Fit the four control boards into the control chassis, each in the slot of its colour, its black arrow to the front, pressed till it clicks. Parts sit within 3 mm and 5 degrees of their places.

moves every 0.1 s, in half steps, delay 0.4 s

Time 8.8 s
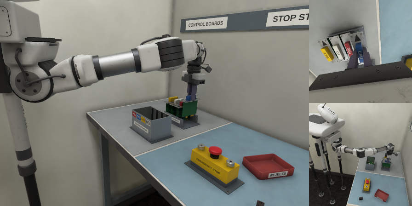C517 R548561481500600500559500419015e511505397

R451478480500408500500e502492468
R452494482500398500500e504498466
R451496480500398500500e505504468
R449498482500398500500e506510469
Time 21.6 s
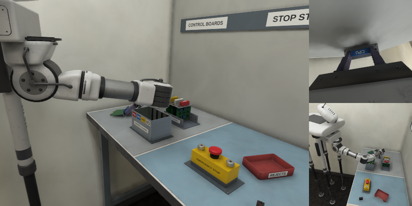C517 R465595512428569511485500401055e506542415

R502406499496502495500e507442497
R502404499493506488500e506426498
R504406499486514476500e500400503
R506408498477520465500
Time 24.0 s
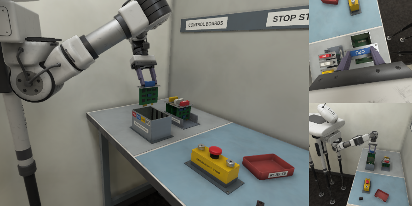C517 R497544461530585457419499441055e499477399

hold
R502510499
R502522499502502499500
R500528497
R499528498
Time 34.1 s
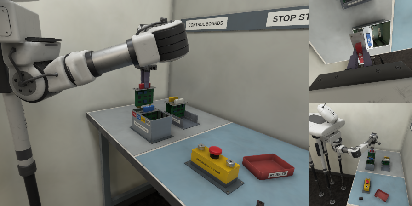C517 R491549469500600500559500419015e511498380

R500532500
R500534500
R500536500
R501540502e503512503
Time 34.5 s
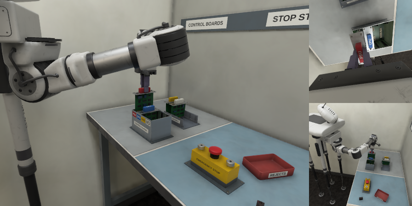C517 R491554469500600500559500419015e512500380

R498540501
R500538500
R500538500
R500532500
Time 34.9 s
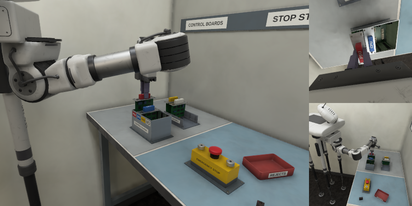C517 R491562469500600500559500419015e513504380

R500526500
R500522500
R500524500
R500528500
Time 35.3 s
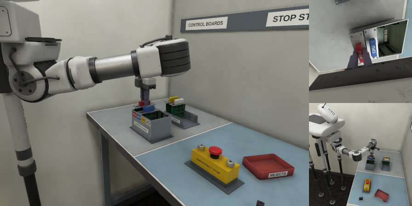C517 R491570469500600500559500419015e513508380

R501528502498500501500
R501526502
R500522500
hold
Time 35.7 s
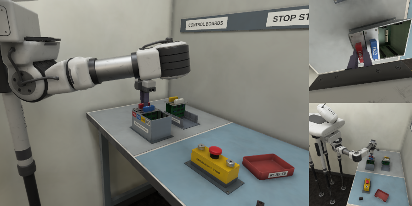C517 R491572469501600500559500419015e514510381

hold
R500512500500500500514
R500504500e499494498
R500502500
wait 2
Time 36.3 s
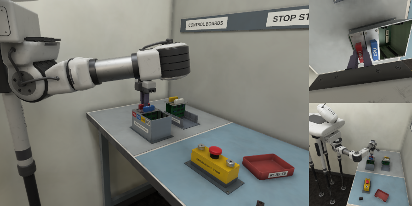C517 R491573469501600500559499419015e514510381

R500498500
hold
hold
R500480500
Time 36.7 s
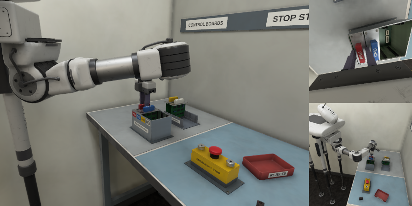C517 R491573469501600500559499419029e514509381

R504458502
R520444512
R540444524
R564464541e497488531
R581488553e497496541
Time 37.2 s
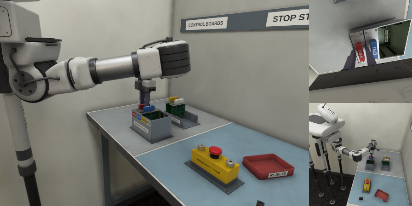C517 R491570469501600500559499419029e513509381

R589500557e498506548
R589502557500500500500e496510552
R589502557e494514559
R590504558e490514564
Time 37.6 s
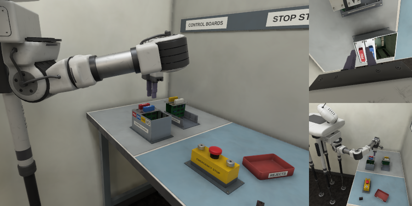C517 R501561476500600500559499419029e513505384

R588510555502500499500e488516568
R580516549e486518565
R556524535e489520550
R532528521e493514529
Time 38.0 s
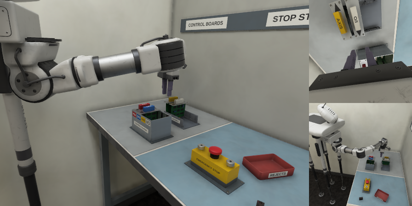C517 R523561489500600499559500419029e511508399

R515522509e498510510
hold
hold
R500500500500500500500
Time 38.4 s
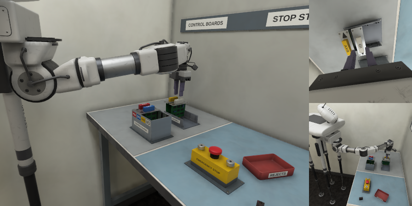C517 R534564497500600500559500419029e509511409

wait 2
R498510501
R498520501
R498528501
R500528500
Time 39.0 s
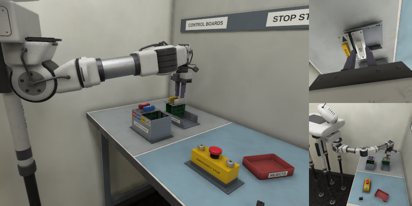C517 R536566497500600500559500419029e509512410

R499524498
R500518500
R500510500
R500504500
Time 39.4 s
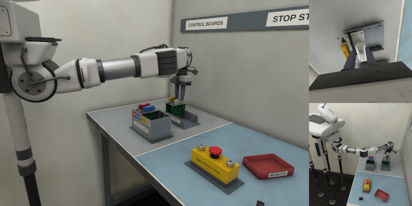C517 R535571498500600500559500419029e509515410

hold
R500500500500500500471
hold
hold
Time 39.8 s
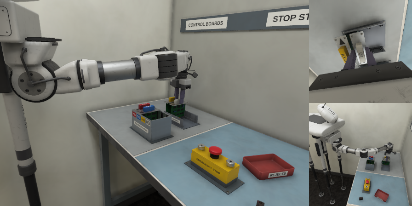C517 R535574497500600500559500419029e509516410

hold
hold
hold
hold
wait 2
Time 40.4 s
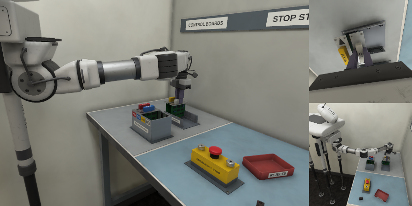C517 R535574497500600500559500419015e509516410

hold
R500484500
R500464500
R500442500
R500428500e491460502
R500414500e489452509
R499404496e488452504
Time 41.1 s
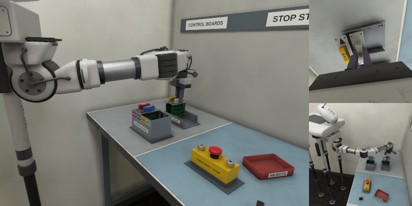C517 R535572497500600500559500419015e509516410

R489404480e494452487
R479414461e501454460
R467440437e512466429
R456468420e516476405
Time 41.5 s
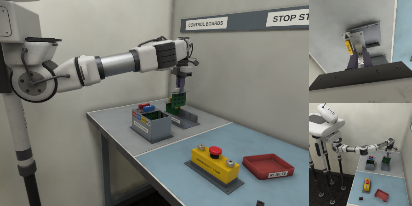C517 R535553497500600500559500419015e507506411

R453488410e516486395
R450498406e511494396
R449500408e504494399
R449500408e498494402
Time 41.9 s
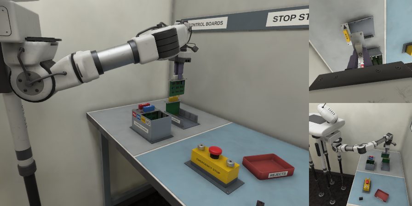C517 R530540487501600500559500419015e508499403

R449502408e493496403
R450506409e489500406
R456522420e489510416
R465536434e490518431
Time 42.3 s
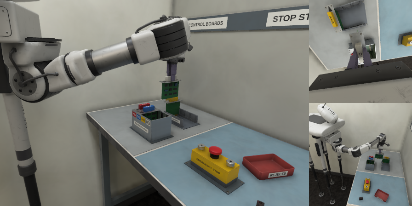C517 R520539468501600500559500419015e510496381

R477542459
R489538480
R496524495
hold
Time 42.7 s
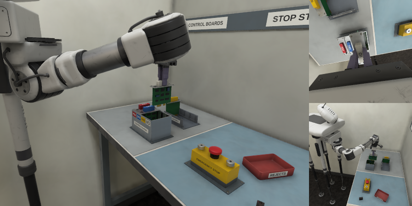C517 R509543448500600500559500419015e508497358

hold
hold
hold
R502510499
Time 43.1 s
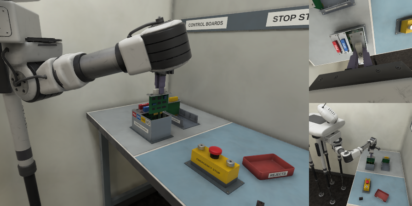C517 R508549446500600500559500419015e508500355

R502520499
R502526499
R500526500499500498500
R498528501
R498532501e503510500
